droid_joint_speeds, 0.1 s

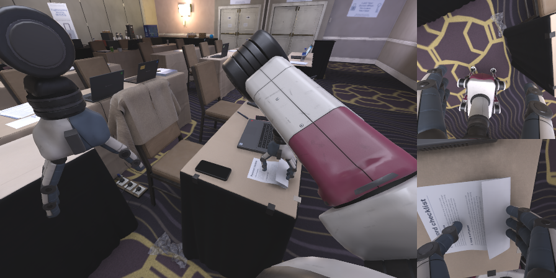R joints 129 11 -51 94 -125 46 -109, 454 -590 23, -10 -6 -99, -88 -46 12, 76, tips 0 -52 145, 23 42 146, 0 42 147, -23 42 146. L joints 141 10 74 90 124 83 -17, 530 -22 270, 0 0 -100, 0 -100 0, 126, tips 0 76 145, 23 -74 147, 0 -74 147, -23 -74 147. Torso joints 124. Camera 217 -53 521, 67 -50 -55, -60 -80 0

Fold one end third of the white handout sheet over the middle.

[-0.26, -0.23, -0.15, -0.25, -0.21, 0.28, 0.43, 0.46, 0.000, 0.045, 0.002, 0.000, -0.025, -0.003, 0.000, -0.026, 0.000, 0.000, -0.024, -0.001, 0.00, 0.01, 0.00, 0.01, 0.00, 0.00, 0.00, 0.00, 0.000, 0.000, 0.000, 0.000, 0.000, 0.000, 0.000, 0.000, 0.000, 0.000, 0.000, 0.000, 0.000]
